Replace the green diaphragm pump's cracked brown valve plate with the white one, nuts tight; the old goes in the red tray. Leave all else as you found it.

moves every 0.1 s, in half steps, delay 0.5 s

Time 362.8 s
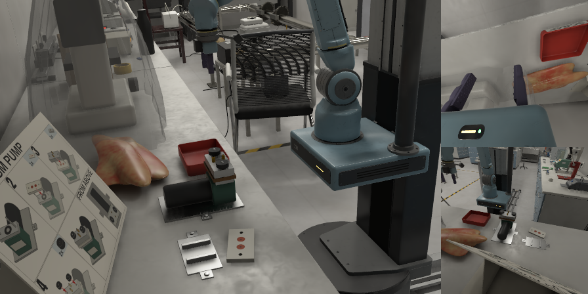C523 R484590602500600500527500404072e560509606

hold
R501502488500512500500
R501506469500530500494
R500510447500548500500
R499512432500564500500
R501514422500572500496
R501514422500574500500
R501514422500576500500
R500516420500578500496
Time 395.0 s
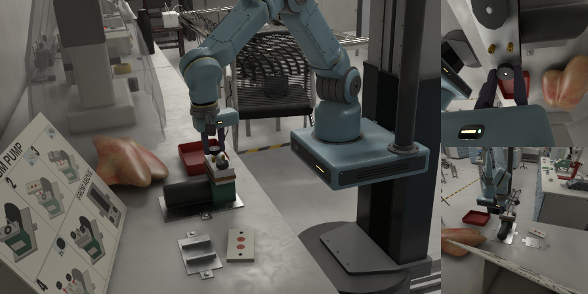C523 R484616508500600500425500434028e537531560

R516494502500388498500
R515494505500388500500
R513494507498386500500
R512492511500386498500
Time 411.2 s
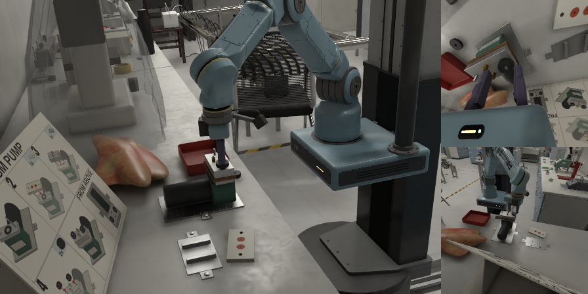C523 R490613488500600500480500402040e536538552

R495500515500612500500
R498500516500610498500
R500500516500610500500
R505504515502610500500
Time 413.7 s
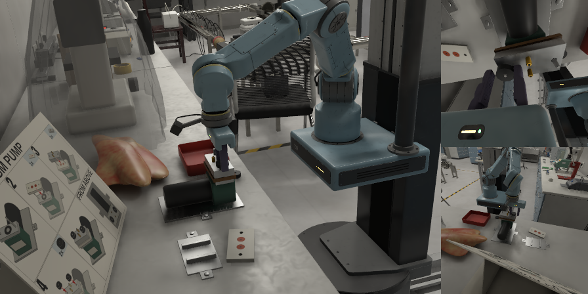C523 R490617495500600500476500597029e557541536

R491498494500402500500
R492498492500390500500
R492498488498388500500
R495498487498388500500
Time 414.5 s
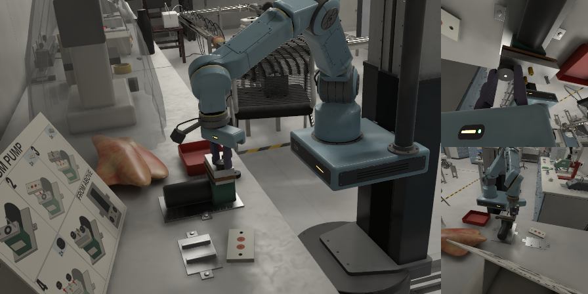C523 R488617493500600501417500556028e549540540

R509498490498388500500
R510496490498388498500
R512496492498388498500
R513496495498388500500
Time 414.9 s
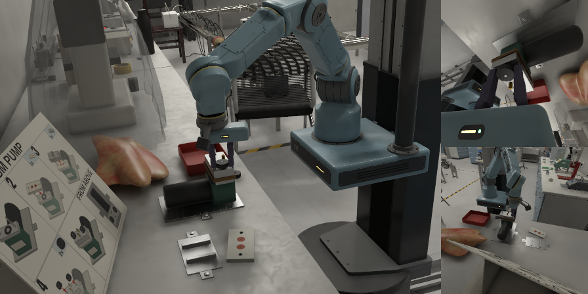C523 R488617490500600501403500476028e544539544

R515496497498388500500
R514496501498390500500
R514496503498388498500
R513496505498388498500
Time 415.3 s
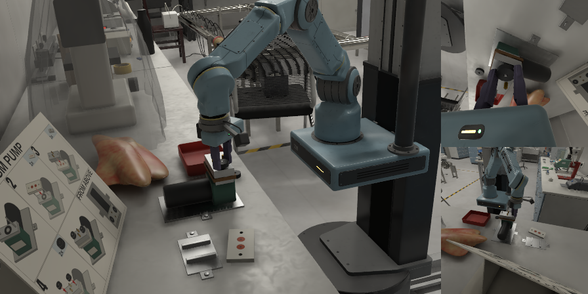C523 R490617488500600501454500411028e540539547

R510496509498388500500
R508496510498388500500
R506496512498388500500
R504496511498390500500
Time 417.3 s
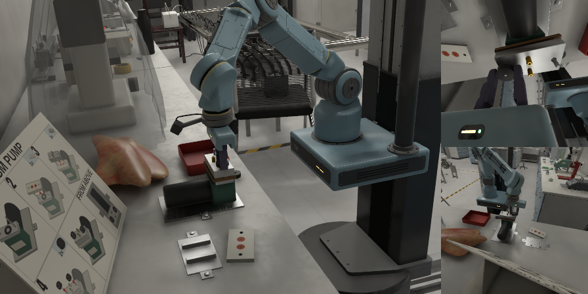C523 R490617494499600500457499590028e517542568

R502496500498500500512
hold
R502498498
R502500498500500498500
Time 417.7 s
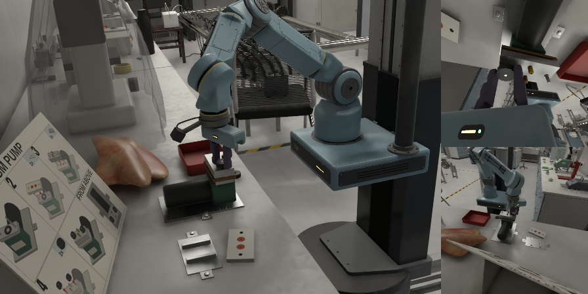C523 R489617494500600500433499574028e514545569

R502496500500510498500
R501490506500532500500
R504484509500556500500
R508484508500580500500
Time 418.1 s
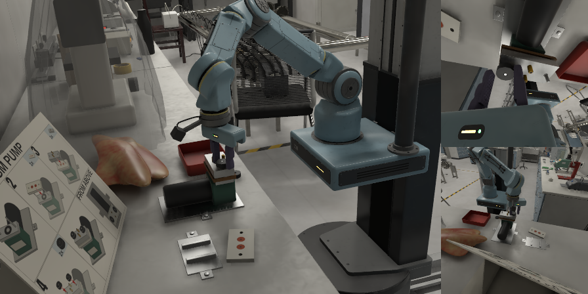C523 R489616494499600500433500574040e514544569

R513490505500596500500
R516494504500600500500
R515498499500604500500
R513500495502602500500
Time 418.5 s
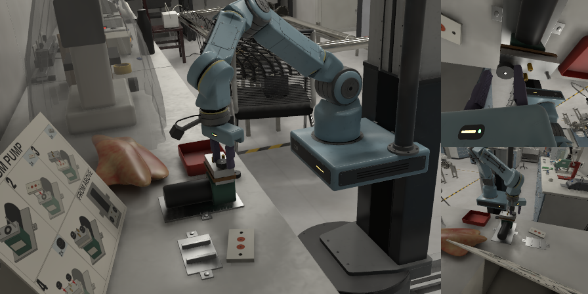C523 R489615495500600500446500584040e516542570

R512500492502600500500
R510500490500602500500e518494486
R509500488500604500500e516496483
R505500485500606500500e519496480
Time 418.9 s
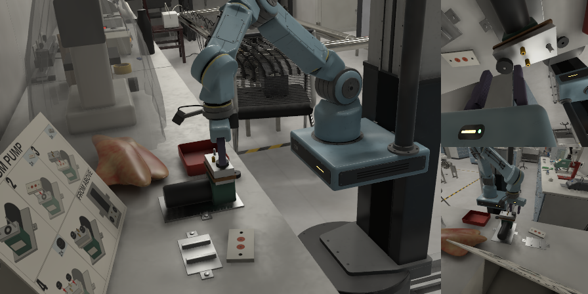C523 R492612496500600500514500599040e521538569

R504500484502606500500
R501500488502606500500
R497500487500608500500
R495498487500610502500
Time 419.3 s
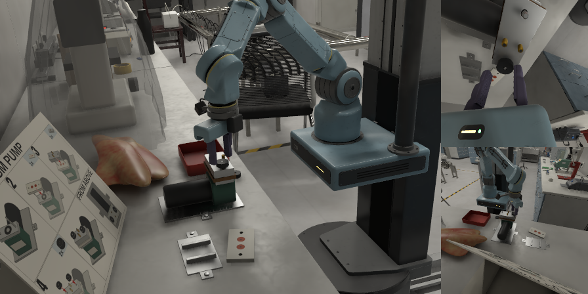C523 R494613494500600500579500561040e525536565

R492500488502612500500
R492500490502610500500
R487500493500612500500
R489502493500610500500
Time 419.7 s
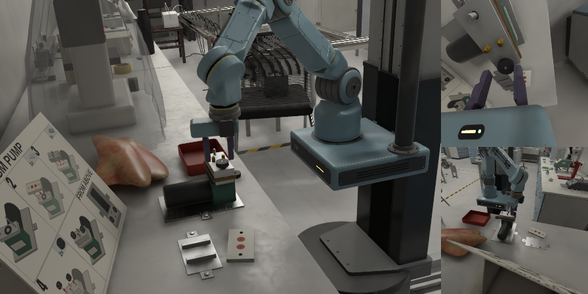C523 R495613491500600500599500485040e530536560

R486502497500612500500
R486500499502610500500
R485498503502612500500
R487500503500614500500
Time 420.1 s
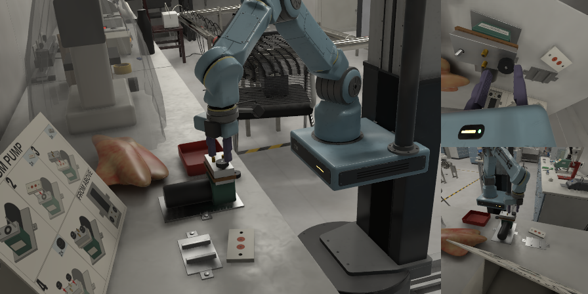C523 R493612488500600500546500411040e534536555

R488500508500616500500
R488500509500616500500e510502490
R491500512500616500500
R492500517500614500500
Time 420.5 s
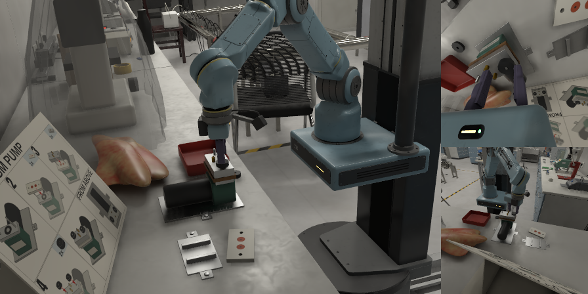C523 R490612488500600500475500403040e537538550

R498500516500614500500
R500500516500614500500
R505502515500610500500
R509504516500610500500
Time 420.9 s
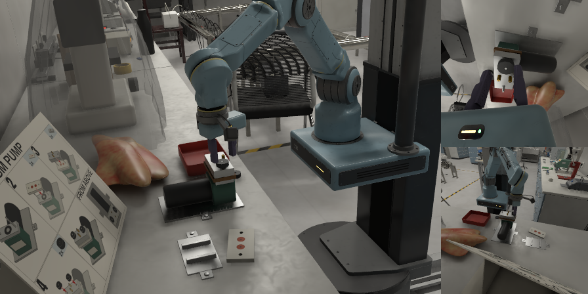C523 R487613490500600500409500458040e541538548

R509508512500596500500
R506508508500568500500
R505510503500546498500
R505510503500540500500
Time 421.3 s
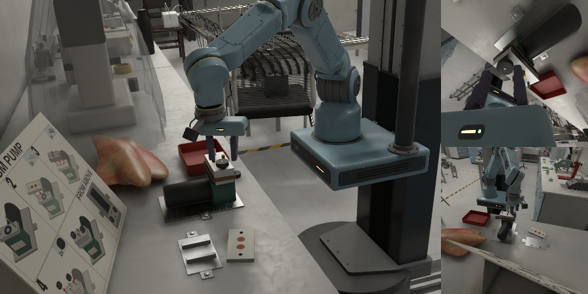C523 R487613493500600500409500541040e546537545

R507512504502540500500e521508480
R507512504502538500500e535522463
R504508499500526500500e532522466
Re516510483
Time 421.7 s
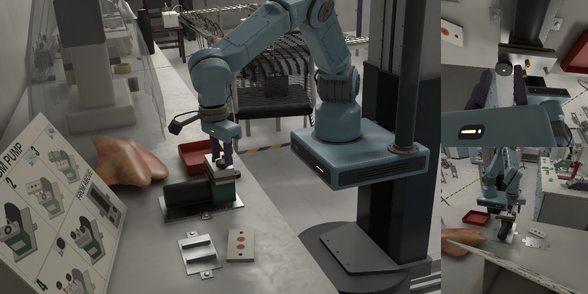C523 R489614495500600500451500587040e551537542

hold
hold
R501500496
R501498494500500500460e506508493
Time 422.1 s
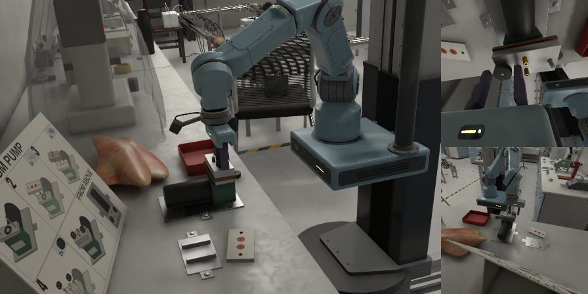C523 R490617496500600500479500598040e557541536

R501500494
hold
hold
R500500500
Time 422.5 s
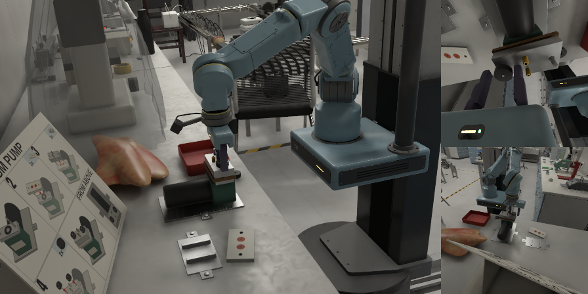C523 R490617496500600500479500598040e557541536

hold
R500500500500492500500
R494500499500452500500
R491498496500410500500
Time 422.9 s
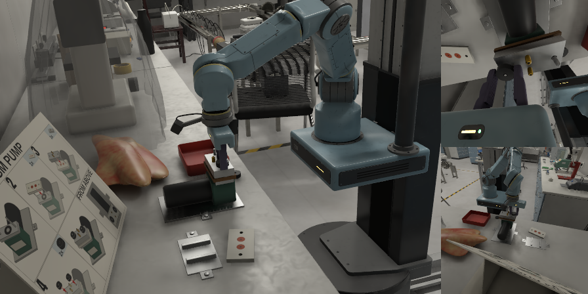C523 R490616495500600500479500598029e558542535

R489498493498392500500
R492498490498388500500
R494498488498388500500
R497498487498388500500
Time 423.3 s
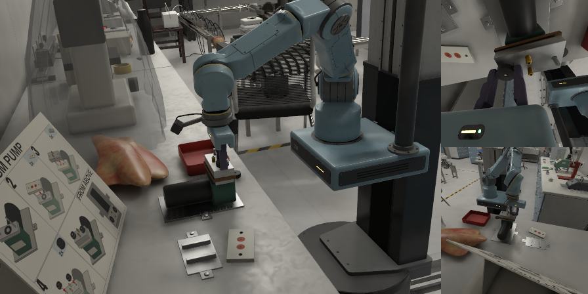C523 R490616495500600500473500596028e557541536

R499498485498386500500
R501498486498386500500
R505498487498388500500
R507498487498390500500
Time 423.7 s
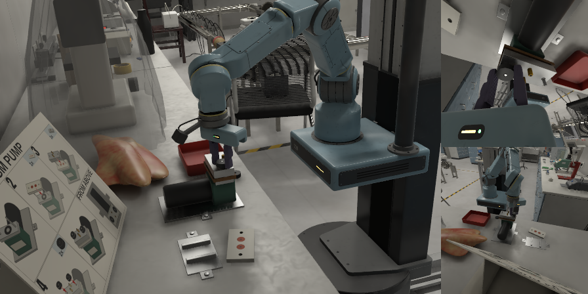C523 R488616493500600501407500538028e550540540

R510498490498388498500
R512498492498388498500
R513496495498388500500
R513496497498388500500
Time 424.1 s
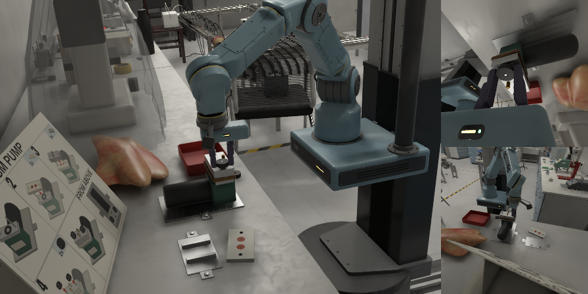C523 R488616490500600501407500464028e544539544

R515496499498388498500
R514496503498386498500
R513496505498388500500
R513496507498388500500
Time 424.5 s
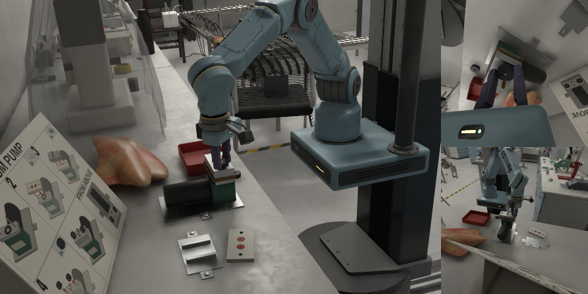C523 R490616488500600500465500406028e540538548

R510496510498388500500
R508496512498388500500
R505496513500390500500
R503496513500392500500
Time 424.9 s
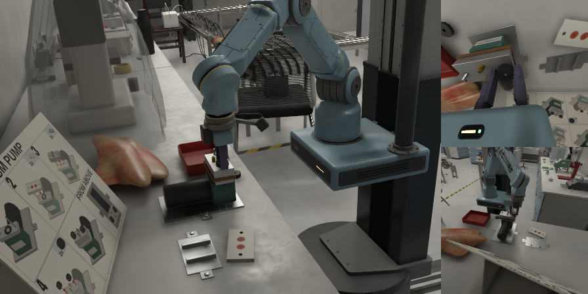C523 R493616488500600500556500417028e536537552

R499496512498392498500
R497496512500392498500
R493496511500394500500
R492496508498394498500
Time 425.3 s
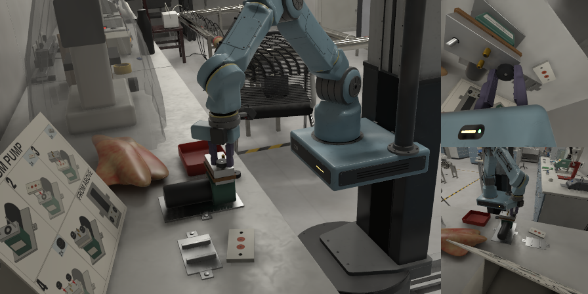C523 R495616490500600500597500477028e532536557

R490496506498394498500
R490496506500394500500
R489496502500396500500
R490496500500398500500
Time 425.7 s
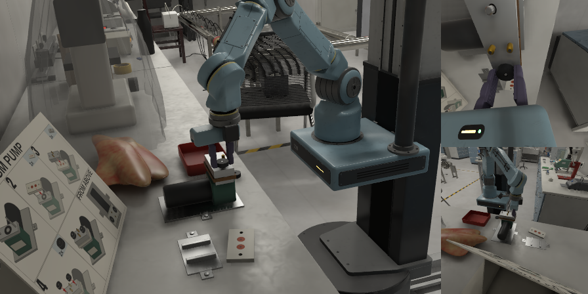C523 R494616493500600500584500555028e527536562

R488496497498398500500
R489496495498398498500
R491496494500406498500e472522508
R495496495500444500500e478516507
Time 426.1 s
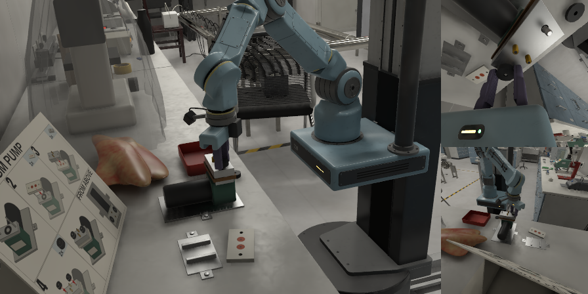C523 R492616495500600500520500598028e522538566

hold
hold
R500496500498500500512
hold
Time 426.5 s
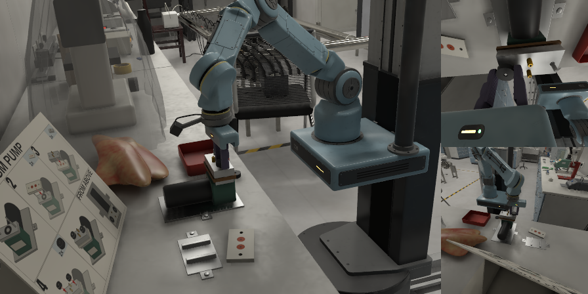C523 R489616494500600500447500585028e517542568

R502498498
hold
hold
R502496502500514498500
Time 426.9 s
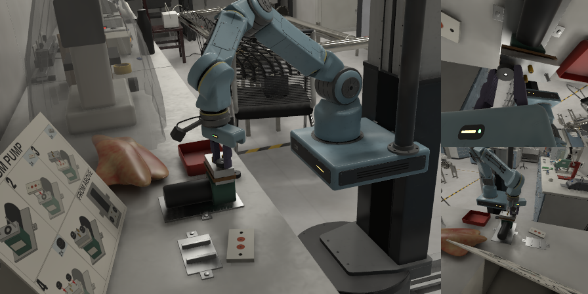C523 R489616494500600500434500575030e515543568

R502488509500536498500
R506484510500562500500
R510486509502586500500
R514492503502596500500
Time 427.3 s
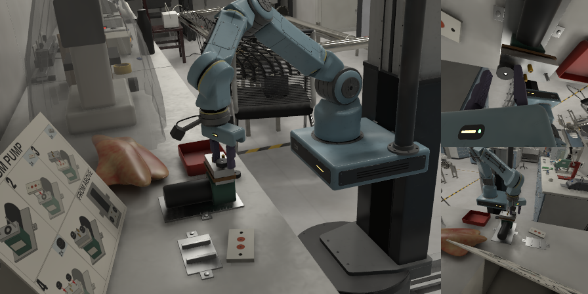C523 R489616494500600500434500575040e515543568

R516496500500600500500
R515498497500600500500
R513500495500604500500
R512500492500606500500
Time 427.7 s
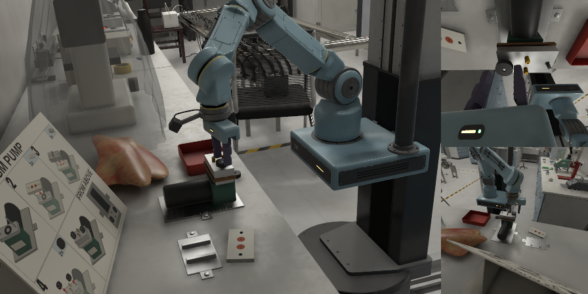C523 R490613495500600500481500598040e519539569

R510500490502604500500
R509500488502604500500
R505500485500606500500
R501498486500608502500
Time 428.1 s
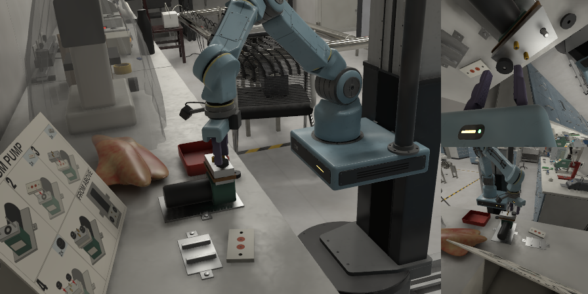C523 R493612495500600500546500589040e524536566

R499500485502610500500
R497500485502610500500
R495502487500610500500
R494500488500610500500
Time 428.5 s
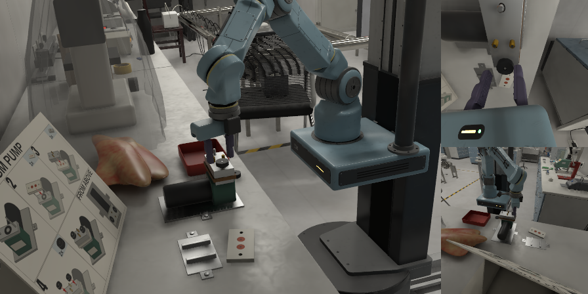C523 R495612492501600500595500530040e529534562

R490500491500610500500e510508482
R487500493502614500500
R487500495502614498500
R489500495500614500500
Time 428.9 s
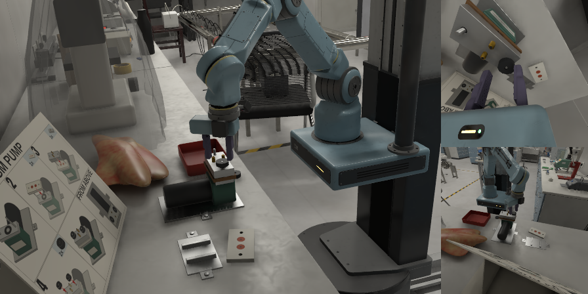C523 R494612489500600500586500450040e534535556

R486502499500616500500
R485500503500616500500
R485500505500616500500
R486500509500614500500
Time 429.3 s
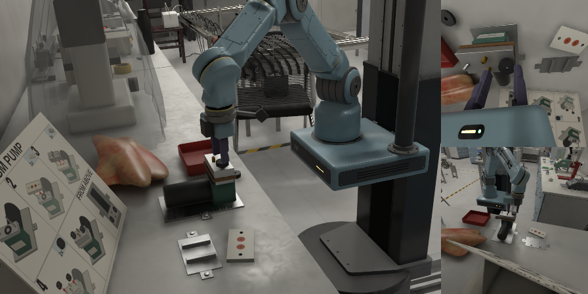C523 R492612488500600500509500400040e537537552

R489500512500614498500
R493500515502614498500
R494502517502616500500
R498504518500616500500
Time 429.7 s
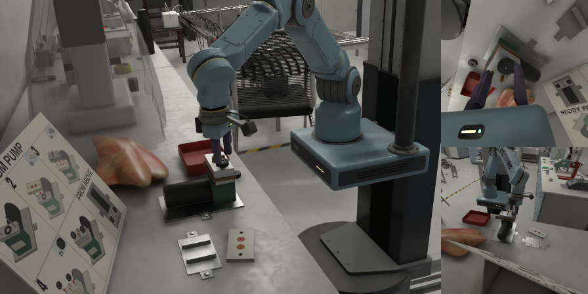C523 R489612488500600500437500422040e540538548

R502510519500616500500
R507518516502612500500
R509522512502598500500
R506514508500554500500
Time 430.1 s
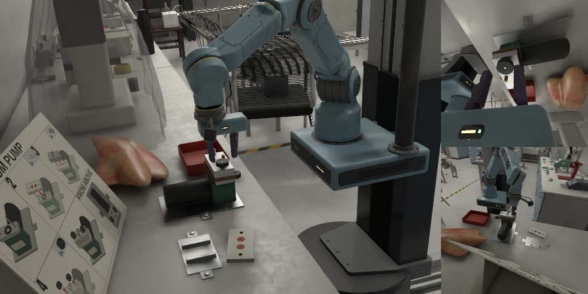C523 R487612491500600500400500497040e545538544

hold
hold
R500500500500500500500
hold
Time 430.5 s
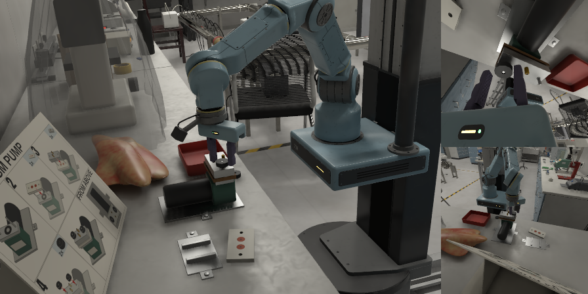C523 R488616495500600500434500575040e551539540

hold
R503498495
R506498493500498500460
hold
R500500498500500500500
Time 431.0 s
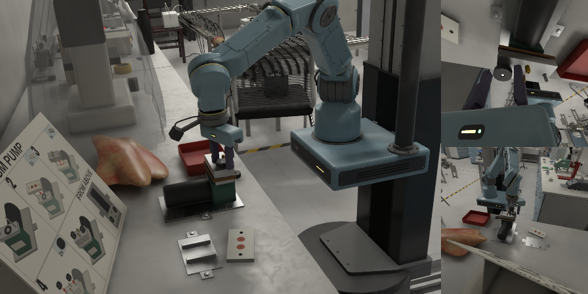C523 R488616495500600500436500576040e551539540

hold
hold
hold
R498500498500492500500
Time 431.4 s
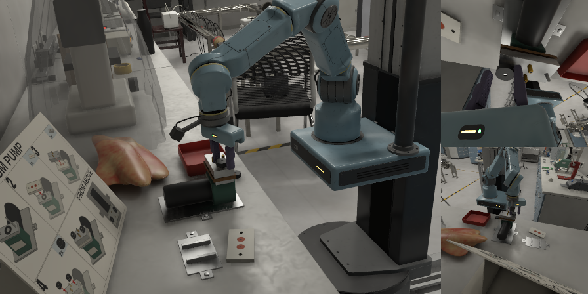C523 R489616494500600500435500576029e552539540

R495498495500452500500
R494498490500410500500
R495498487498390500500
R495496485498386500500
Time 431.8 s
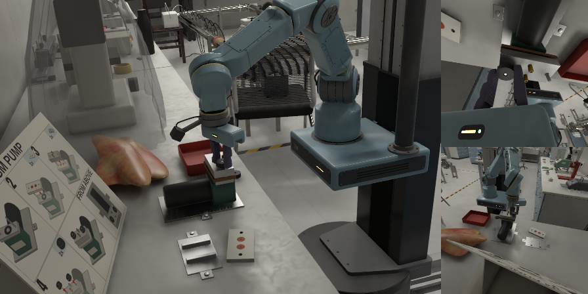C523 R489616494500600500435500576028e552539540

R499496485498384500500
R502496484498384500500
R505496485498386500500
R509496488498386500500
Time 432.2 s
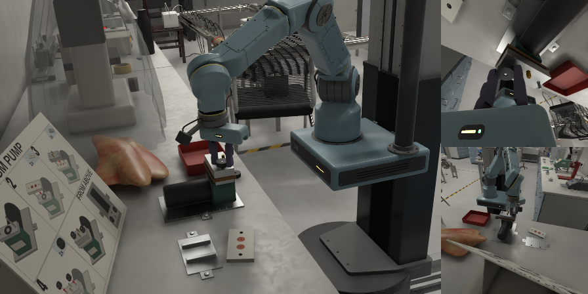C523 R488616493500600500405500530028e547539542

R510494490498386500500
R512494491498386498500
R513494495498388498500
R515494497498386500500
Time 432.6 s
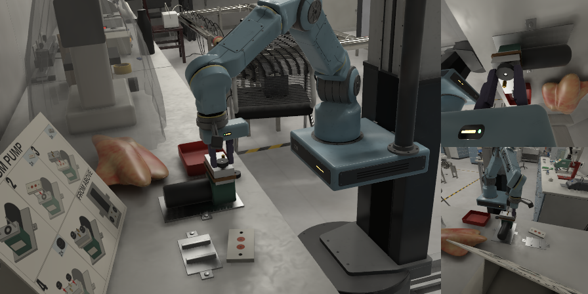C523 R488616490500600501415500447028e542539546

R516494502498386500500
R516494504498386498500
R513492507498388498500
R512492509498386500500
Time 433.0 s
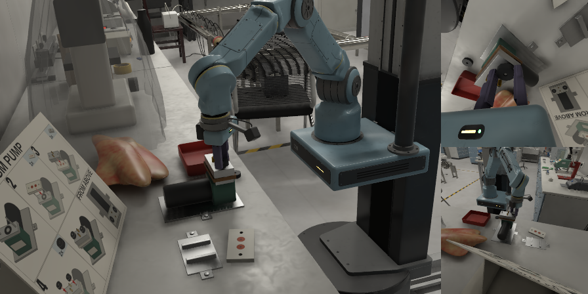C523 R490616488500600501485500401028e538538549

R509492512498390500500
R508492512500390500500e477496530
R503492513500392500500
R501492515498392500500
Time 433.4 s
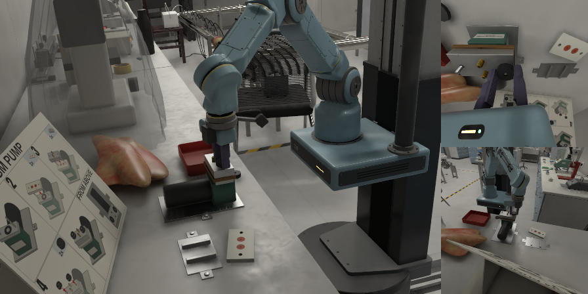C523 R494616489500600500573500431028e534537554

R497492514498392500500
R495492513500394500500
R493490511500396500500
R492490508500396500500
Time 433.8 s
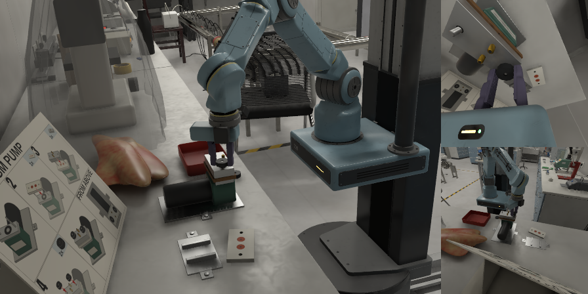C523 R495616491500600500600500497028e530536559

R490490508498396500500
R488490506498396500500
R487494503500398500500
R488504499502400498500
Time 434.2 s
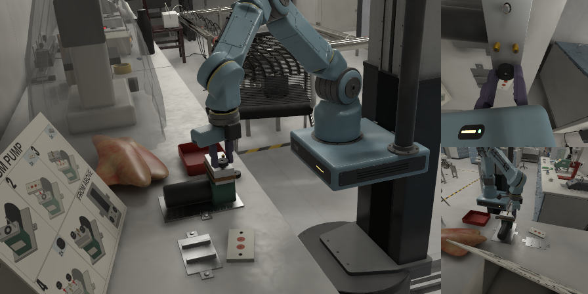C523 R494616494500600500572500569028e525537564

R488502497500404498500
R492502498500438500500
R496502499500476500500
R500500500
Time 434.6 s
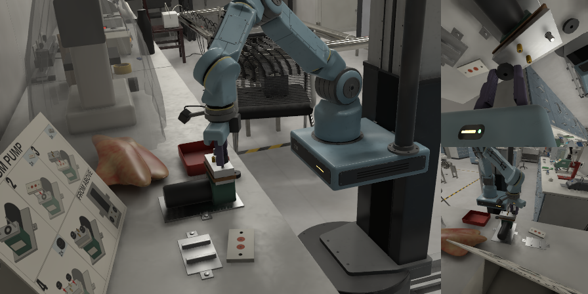C523 R491614495500600500503500600028e520539568

hold
R500498500
R500488500
R502478498500502500500
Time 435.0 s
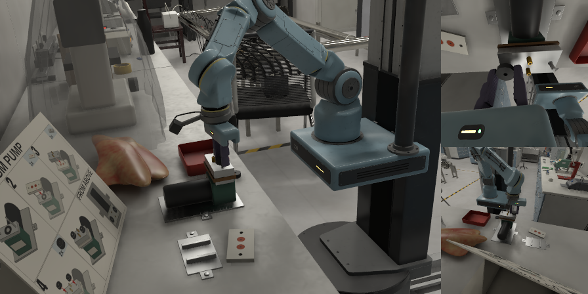C523 R490615494500600500457500590028e517541568

R505472495500514500500
R510474490500530500500
R521484480500558500500
R529494470500584500500
R533504464500594500500
